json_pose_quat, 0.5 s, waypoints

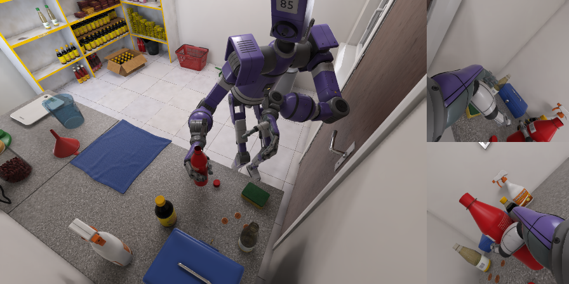R 474 -475 1009, 94 33 -13, 33 -94 1, 13, tips 15 29 123, 21 63 124, 5 52 124, -12 58 120. L 447 -284 1074, 31 -91 -26, -95 -32 0, 86, tips 15 4 124, 21 -97 125, 4 -97 125, -13 -98 121. Camera 841 -563 1632, -62 20 -76, 30 95 0
{"right": {"position": [0.474, -0.475, 1.009], "rotation": [0.107, -0.741, -0.128, -0.650], "gripper": 0.013, "thumb": [0.015, 0.029, 0.123], "index": [0.021, 0.063, 0.124], "middle": [0.005, 0.052, 0.124], "ring": [-0.012, 0.058, 0.120]}, "left": {"position": [0.447, -0.284, 1.074], "rotation": [0.352, 0.645, -0.464, 0.495], "gripper": 0.086, "thumb": [0.015, 0.004, 0.124], "index": [0.021, -0.097, 0.125], "middle": [0.004, -0.097, 0.125], "ring": [-0.013, -0.098, 0.121]}}

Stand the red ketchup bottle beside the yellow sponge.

{"right": {"position": [0.493, -0.361, 1.003], "rotation": [0.167, -0.723, -0.205, -0.638], "gripper": 0.000, "thumb": [0.017, 0.045, 0.118], "index": [0.021, 0.057, 0.123], "middle": [0.005, 0.047, 0.122], "ring": [-0.012, 0.056, 0.119]}, "left": {"position": [0.447, -0.284, 1.075], "thumb": [0.015, 0.005, 0.124], "ring": [-0.013, -0.097, 0.122]}}
